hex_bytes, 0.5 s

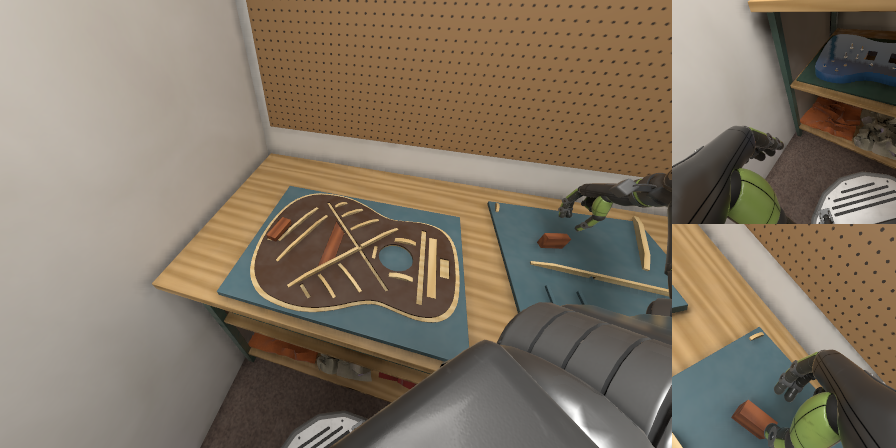R 608 453 458, -1 100 0, -4 0 100, 33, tips 15 23 125, 24 70 126, 6 70 126, -10 40 66, -21 39 60. L -255 659 -76, 37 92 11, 59 -14 -80, 96, tips 15 12 123, 21 -106 124, 4 -106 125, -13 -107 122, -28 -104 102. Base. Head -29 46. Camera 1432, 0 72 70, 100 0 0

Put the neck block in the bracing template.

72E8249028097E88B2A89800800800800800800800800800800800800800800800804802800800800800000800800800800800800800800800800800800800800800800800800800800
